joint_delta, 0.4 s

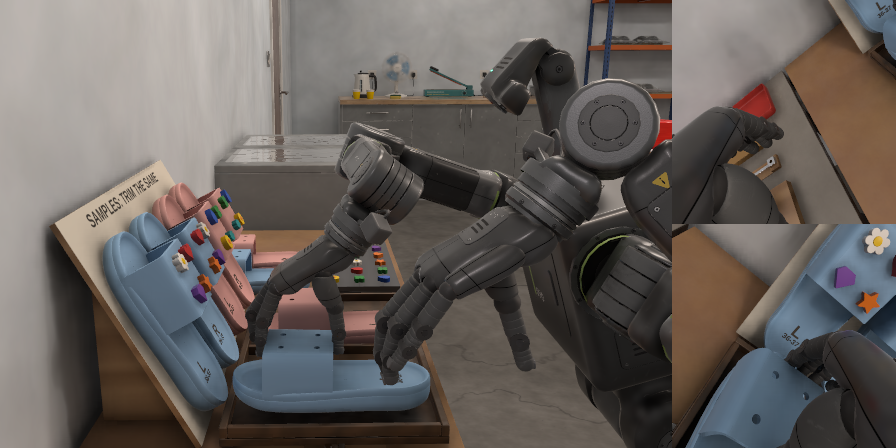R joints 127 -10 -89 83 73 -91 93, 501 175 91, 0 0 -100, 100 0 0, 78, tips 16 1 125, 21 95 126, 4 94 125, -13 95 122, -27 93 108. L joints 135 96 -66 123 99 -101 28, 359 419 185, 0 0 -100, -100 0 0, 96, tips 15 12 123, 21 -106 124, 4 -106 125, -13 -107 122, -28 -104 102. Torso joints 107. Base. Camera 473 939 432, -2 -97 -24, -100 2 0

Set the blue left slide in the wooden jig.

R499504500504500500501485t500516501i500491501m500496500r500497500l500500500 B500500500
